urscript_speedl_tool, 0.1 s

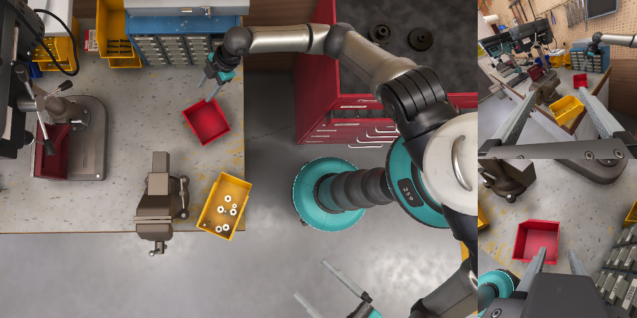R -105 1006 344, -44 86 -27, -51 1 86, 40. L 152 760 -151, -71 26 66, 71 20 68, 80. Camera 1140, 0 99 14, 100 0 0

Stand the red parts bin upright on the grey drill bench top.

halt
